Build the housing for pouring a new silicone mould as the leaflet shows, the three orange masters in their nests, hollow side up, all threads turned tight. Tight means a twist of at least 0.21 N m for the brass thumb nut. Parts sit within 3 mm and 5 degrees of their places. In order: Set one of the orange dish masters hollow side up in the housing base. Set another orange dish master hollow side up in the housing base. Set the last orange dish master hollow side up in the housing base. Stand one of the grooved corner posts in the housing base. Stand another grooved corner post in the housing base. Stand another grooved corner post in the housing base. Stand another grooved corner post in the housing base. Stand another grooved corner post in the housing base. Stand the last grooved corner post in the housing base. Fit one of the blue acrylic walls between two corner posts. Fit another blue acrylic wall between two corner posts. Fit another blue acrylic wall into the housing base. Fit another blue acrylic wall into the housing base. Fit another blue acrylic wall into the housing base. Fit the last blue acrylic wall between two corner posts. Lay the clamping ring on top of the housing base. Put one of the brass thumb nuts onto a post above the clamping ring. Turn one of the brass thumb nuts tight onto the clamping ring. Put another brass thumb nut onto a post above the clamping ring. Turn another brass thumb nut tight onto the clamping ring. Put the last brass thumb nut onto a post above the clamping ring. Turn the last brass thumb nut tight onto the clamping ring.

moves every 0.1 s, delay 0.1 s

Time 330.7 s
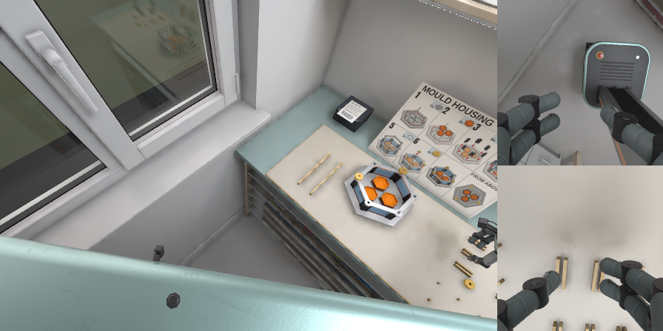C559 R666684284500600500555500583037t500472645i512527646m488527647e620598226 L441680262500600500599500484038t500528646i512473647m488473647e428601186

R500507479500456500500
R499507478500454500500
R499507479500455500500
R499507479500456500500
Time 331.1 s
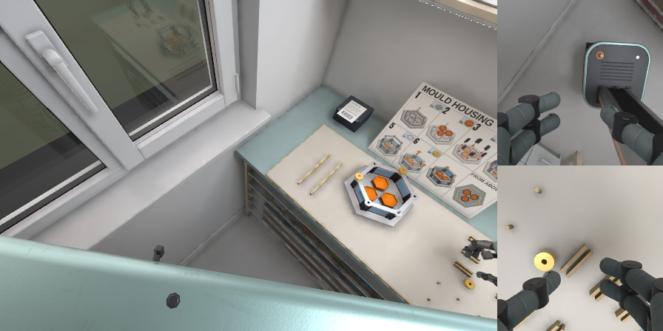C559 R666688274500600500486500599037t500472645i512527646m488527647e622595218 L441680262500600500599500484038t500528646i512473647m488473647e428601186

R499508479500457500500
R499507480500460500500
R499505483500466500500
R500503488500475500500
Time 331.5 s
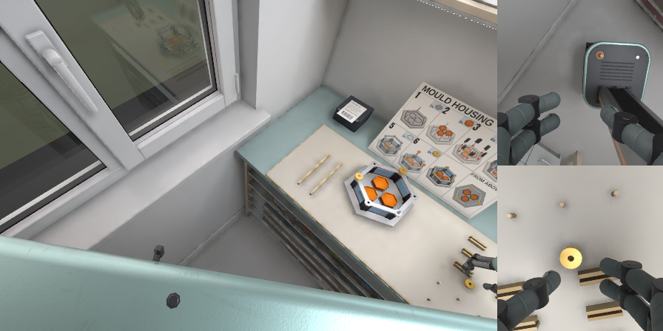C559 R666691266500600500435500576037t500472645i512527646m488527647e622593213 L441680262500600500599500484038t500528646i512473647m488473647e428601186

R499502492500482500500
R499501496500491499500
hold
hold
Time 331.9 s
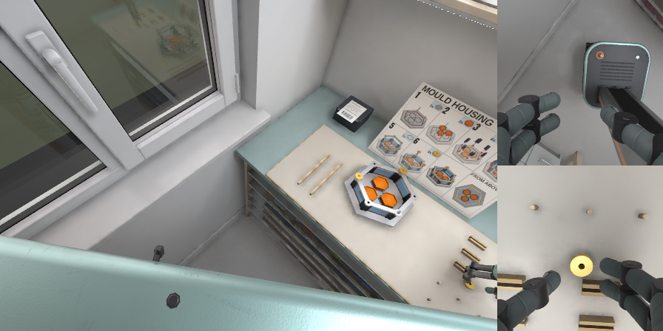C559 R666692264500600500423500564037t500472645i512527646m488527647e623592212 L441680262500600500599500484038t500528646i512473647m488473647e428601186

hold
R499507500500503500500
R499515501500506500500
R499517501
R499515501499502501500
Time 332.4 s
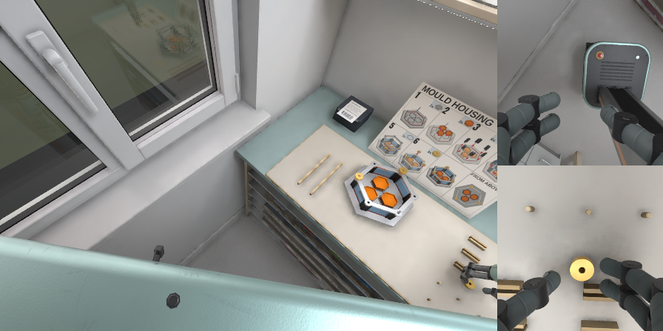C559 R666696264500600500426500568037t500472645i512527646m488527647e620597215 L441680262500600500599500484038t500528646i512473647m488473647e428601186

R498509500
R498503500500500500500
hold
hold
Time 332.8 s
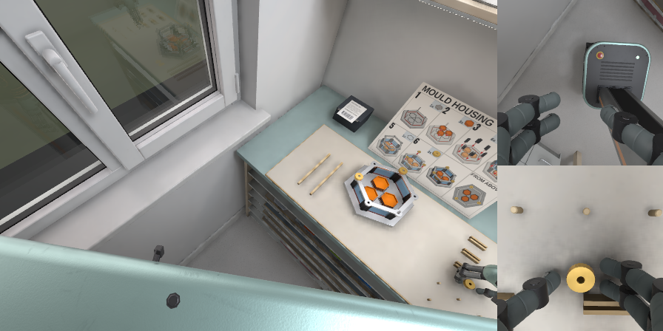C559 R666700264499600500427500568037t500472645i512527646m488527647e618599217 L441680262500600500599500484038t500528646i512473647m488473647e428601186

R500498500t500503500i500496500m500496500
Rt500504500m500495500
Rt500504500i500496500
Rt500504500i500496500m500495500
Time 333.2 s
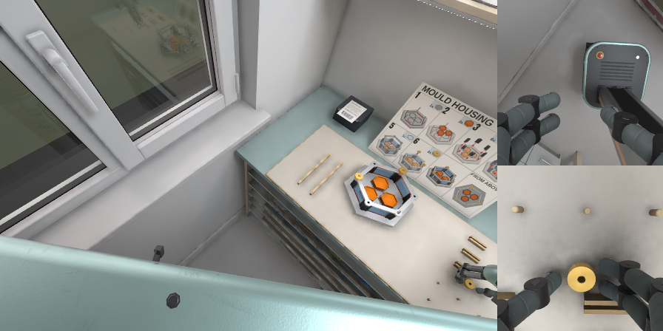C559 R666700264499600500427500568031t500475645i512524646m488523647e618599217 L441680262500600500599500484038t500528646i512473647m488473647e428601186

Rt500504500i500496500m500495500
Rt500504500i500496500m500495500
Rt500504500i500496500m500495500
Rt500504500i500496500m500495500
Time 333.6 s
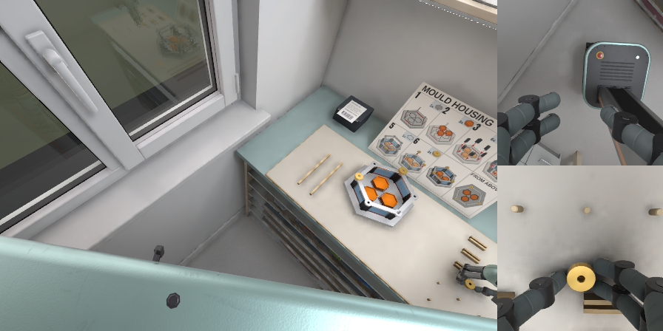C559 R666700264499600500427500568022t500479645i512520646m488518647e618599217 L441680262500600500599500484038t500528646i512473647m488473647e428601186

Rt500499500i500496500m500499500
Rt500500501i500501500m500499500
Rt500505498i500498499m500496498
Rt500510496i500495498m500493497
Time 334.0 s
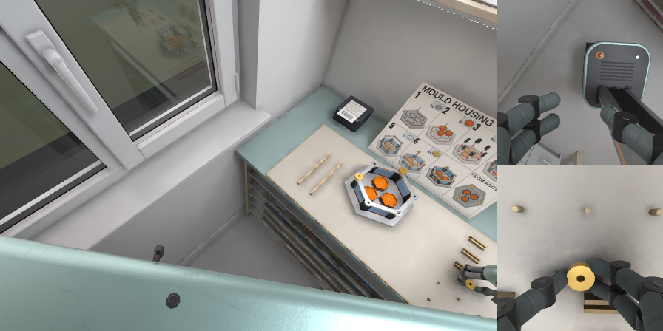C559 R666700264499600500427500568021t500479646i512518647m488517647e618599217 L441680262500600500599500484038t500528646i512473647m488473647e428601186

R499497500
R499487500t500508497i500494498m500493498
R497477502500498499500
R490475509500489499500i500493498
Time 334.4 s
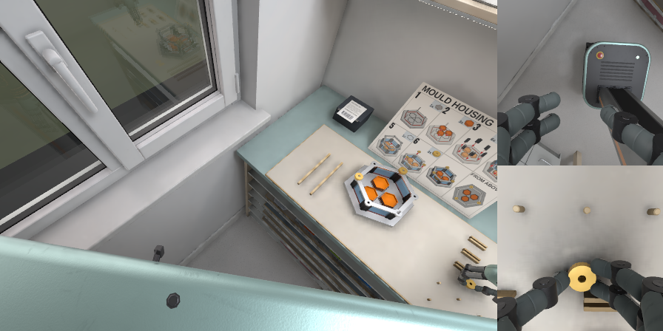C559 R666697264500600500426500568018t500482644i512518646m488516646e621595214 L441680262500600500599500484038t500528646i512473647m488473647e428601186

R482477518500481500500m500492498
R476480526500474500500t500508498
R473483530500469500500i500494498
R471484532500467500500
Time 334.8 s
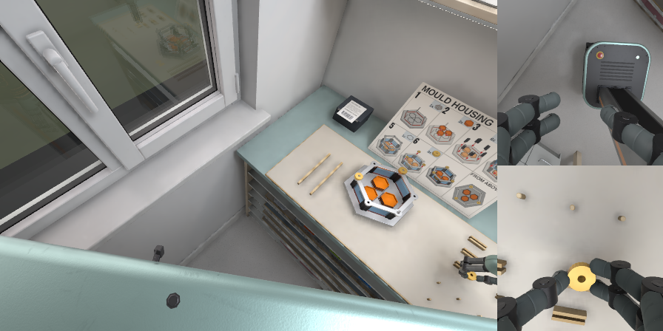C559 R659688273500600500410501543018t500481645i512517646m488516647e622592213 L441680262500600500599500484038t500528646i512473647m488473647e428601187

R471484532500467500500
R471485531500467500500
R471485531500467501500
R471485531500468501500
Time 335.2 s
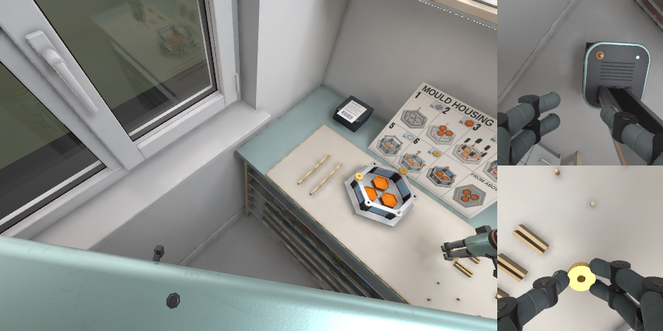C559 R648682284501600500400501501018t500482645i512517646m488516647e621596215 L441680262500600500599500484038t500528646i512473647m488473647e428601186

R471484531500468500500
R471485531500468500500
R471485531500467500500
R471489531500467500500
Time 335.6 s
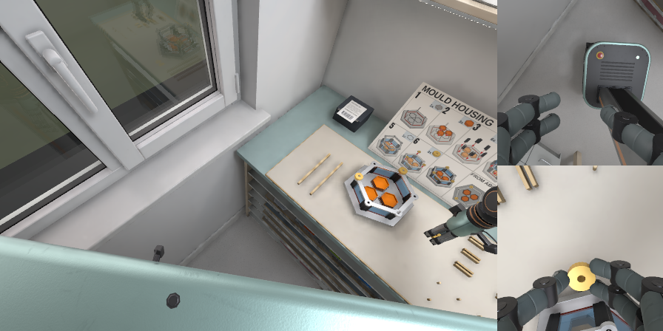C559 R635676299500600500414500450018t500482645i512517646m488516647e613606225 L441680262500600500599500484038t500528646i512473647m488473647e428601186

R471493531500467500500
R473497528500470500500
R477501524500474499500
R484505517500481499500
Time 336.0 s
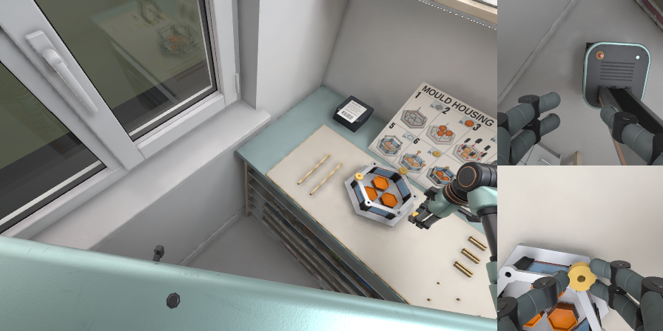C559 R624673312500600500445500417018t500482645i512517646m488516647e603614236 L441680262500600500599500484038t500528646i512473647m488473647e428601186

R489507510501488500500
R495505504
R498501501501498500500
hold
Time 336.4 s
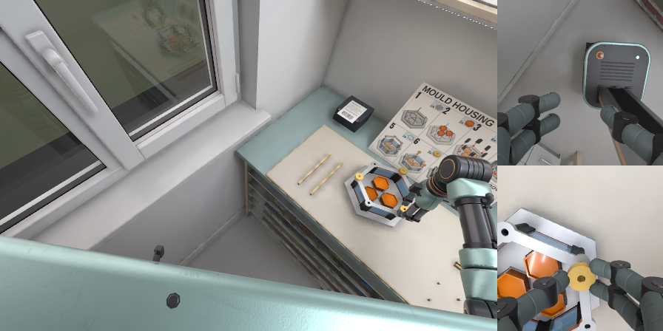C559 R620676316500600500458500409018t500482645i512517646m488516647e600616239 L441680262500600500599500484038t500528646i512473647m488473647e428601186

R500499499500500500500
hold
hold
R499499499
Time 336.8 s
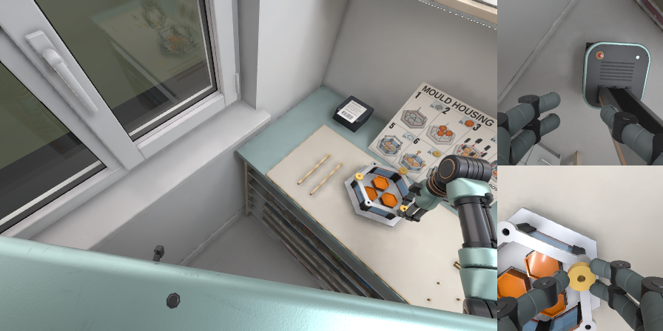C559 R621676316500600500458500409018t500482645i512517646m488516647e600616239 L441680262500600500599500484038t500528646i512473647m488473647e428601186

R499501499
R499503498
R498504499499500500500
R499504499
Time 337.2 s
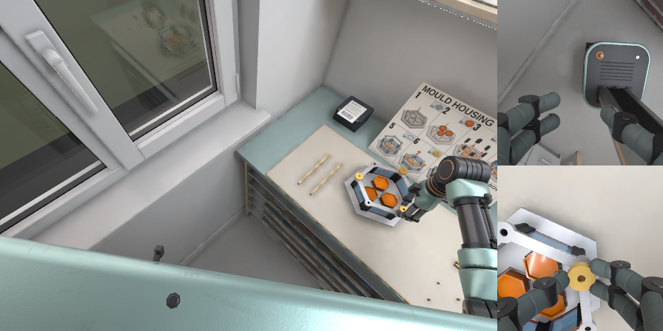C559 R620678316500600500458500409018t500482645i512517646m488516647e599616239 L441680262500600500599500484038t500528646i512473647m488473647e428601186

R499504500
R499504499
R499504499
R500503499
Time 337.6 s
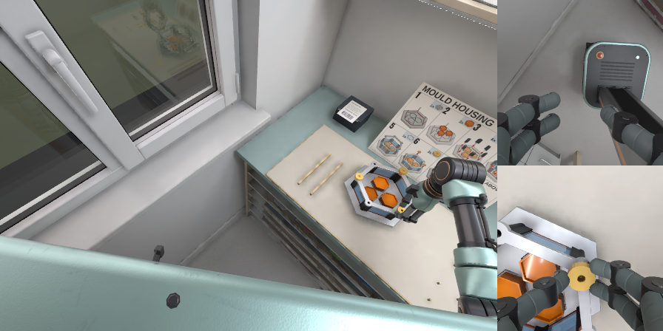C559 R620680316500600499458500409018t500482645i512517646m488516647e599617240 L441680262500600500599500484038t500528646i512473647m488473647e428601186

R500502499
R499501499
R499501499
R500502499t500510496m500492497
hold
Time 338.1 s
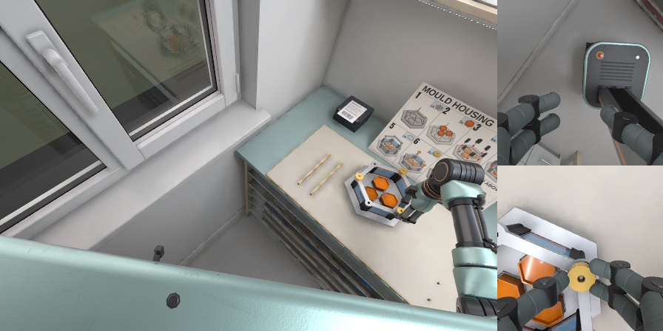C559 R620681316500600500458500409017t500481645i512517646m488516647e598617240 L441680262500600500599500484038t500528646i512473647m488473647e428601186

R500499500t500511495i500494498m500491496
R500499499t500511496
hold
Rm500491497
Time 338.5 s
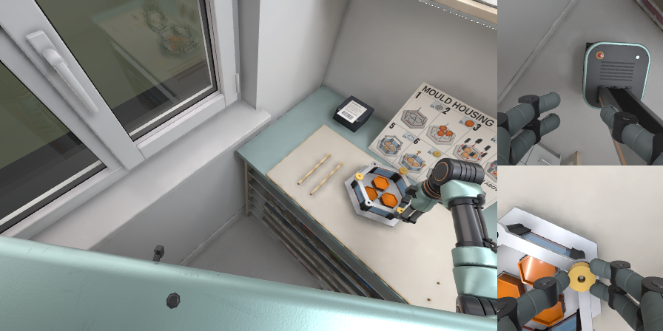C559 R620680316500600499458500409017t500482645i512517646m488516646e598617240 L441680262500600500599500484038t500528646i512473647m488473647e428601186

hold
hold
R500499499500508500500
R500499499500518500500
R500499499501534500500
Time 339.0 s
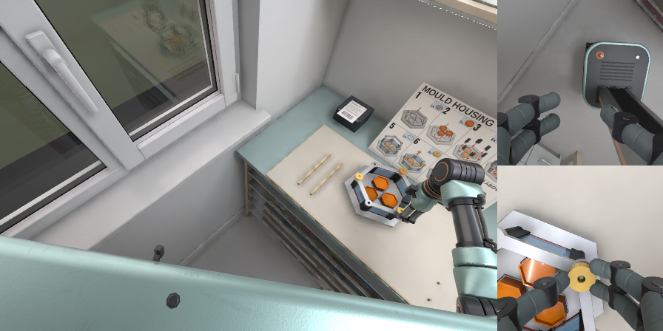C559 R620680316500600499447499415017t500482645i512517646m488516646e598617240 L441680262500600500599500484038t500528646i512473647m488473647e428601186

R500499498501548500500
R500499498500555500500
R500500498500556501500
R500499498500556500500
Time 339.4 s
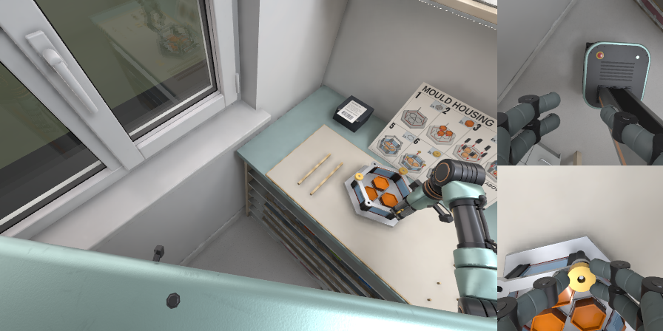C559 R621681316499600500404499473017t500482645i512517646m488516646e599617239 L441680262500600500599500484038t500528646i512473647m488473647e428601186

R500499498500556500500
R499499498500557500500
R499499498500557500500
R499499498500557500500
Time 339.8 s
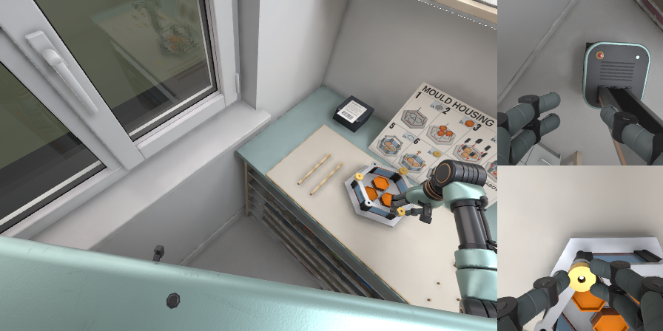C559 R621681315500600500415500552017t500482645i512517646m488516646e599617239 L441680262500600500599500484038t500528646i512473647m488473647e428601186

R499499498500556500500
R498499498500555500500
R498499498500556500500
R498499499500557500500
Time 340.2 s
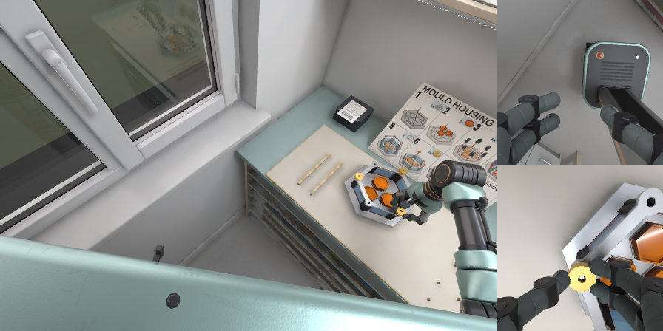C559 R620681315500600500480500598017t500482645i512517646m488516646e599617238 L441680262500600500599500484038t500528646i512473647m488473647e428601186

R498499499500557501500
R498499499500557501500
R498499499500557500500
R498499500499557500500
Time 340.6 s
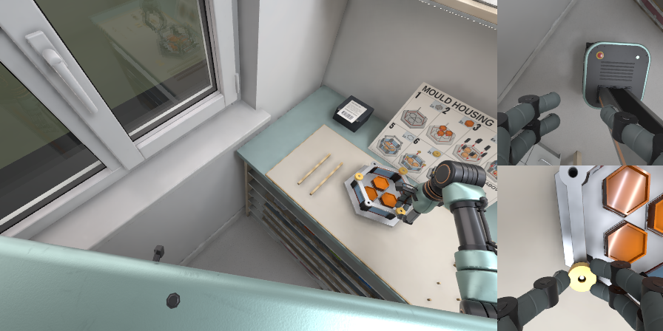C559 R620681315500600501558500581017t500482645i512517646m488516646e599617238 L441680262500600500599500484038t500528646i512473647m488473647e428601186

R499499500500557500500
R499499500500557500500
R499499500500556500500
R499499500500557500500
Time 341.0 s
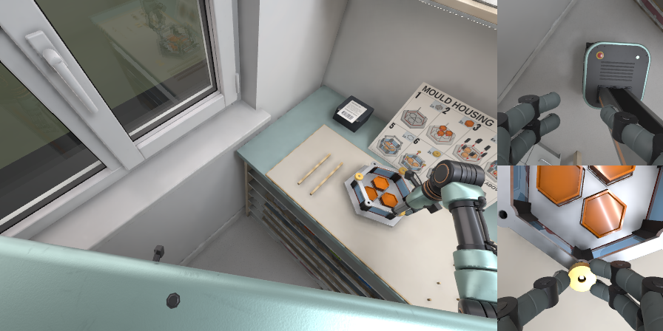C559 R620681315500600500599500512017t500482645i512517646m488516646e599617239 L441680262500600500599500484038t500528646i512473647m488473647e428601186

R500499500500557500500
R500499500500556501500t500508497i500495499m500492497
R500499500500556501500t500506498i500497500m500494498
R500499500500557500500
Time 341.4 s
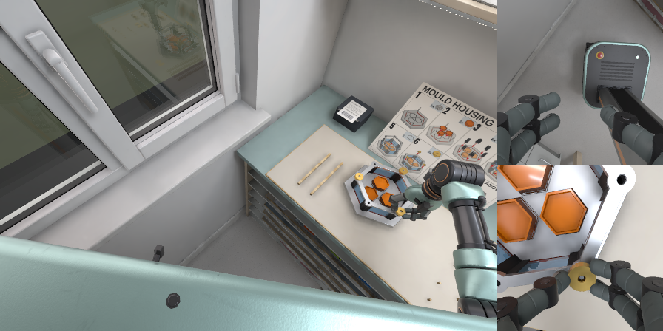C559 R620681316499600500576501435018t500482645i512517646m488516646e599617239 L441680262500600500599500484038t500528646i512473647m488473647e428601186

R500499500500556500500
R500499500500557500500
R500499499500553500500
R500499499500534500500
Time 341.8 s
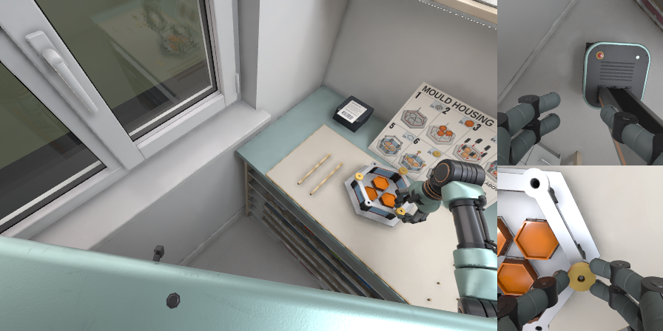C559 R620681316500600501507501400018t500481645i512517646m488516646e599617239 L441680262500600500599500484038t500528646i512473647m488473647e428601186

Rt500508497i500496499
R500499499500502500500
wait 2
Rm500493498
Rt500504498i500498499m500497499
R499498499500499500500t500499500i500499500m500499500
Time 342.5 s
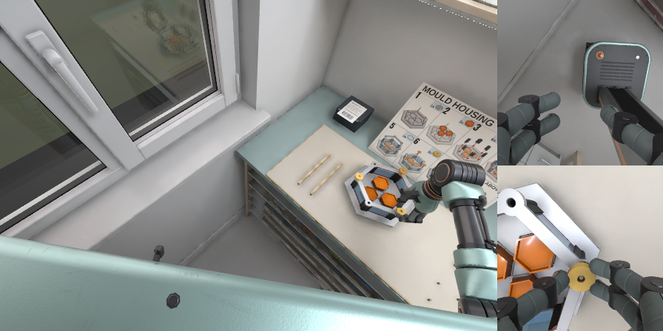C559 R620681316500600500496500400018t500481645i512517646m488516647e599617239 L441680262500600500599500484038t500528646i512473647m488473647e428601186

R499497499500495500500t500498500i500502500m500502500
R499496500500490500500t500498500i500503500m500503500
R499496500500478500500t500497500i500505500m500504500
R499496499500461500500t500495500i500506500m500507500
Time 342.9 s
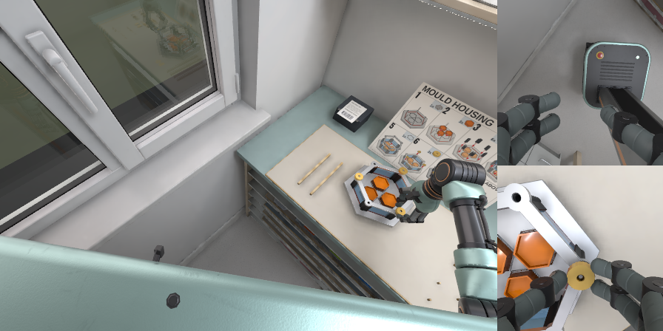C559 R620680316499600500513500401024t500478645i512519646m488519647e599617239 L441680262500600500599500484038t500528646i512473647m488473647e428601186

R499497499501449500500t500496500m500507500
R499499499501443500500m500504500
R499500499500444500500
R498499499500443499500
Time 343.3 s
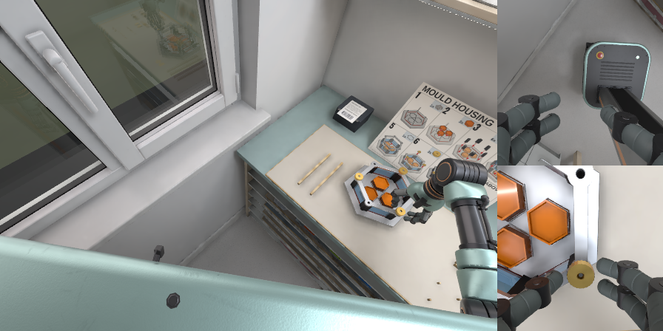C559 R620679316499600500579501439033t500475645i512524646m488525647e599617239 L441680262500600500599500484038t500528646i512473647m488473647e428601186

R498499499501444499500
R499499499500444500500
R500499499500444500500
R500499499500443500500
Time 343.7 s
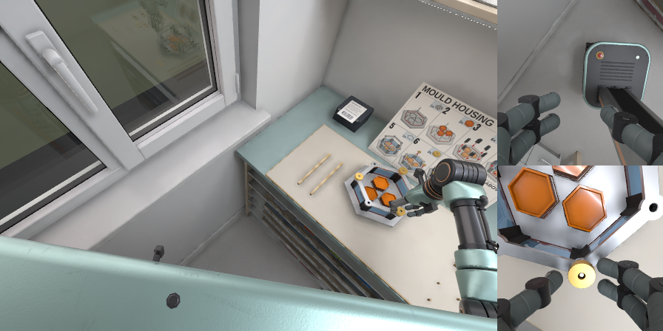C559 R620679315500600500599500516033t500475645i512524646m488525647e599617239 L441680262500600500599500484038t500528646i512473647m488473647e428601186

R500499498500444500500
R500499499500444500500
R499499499501443500500
R499499499501443500500
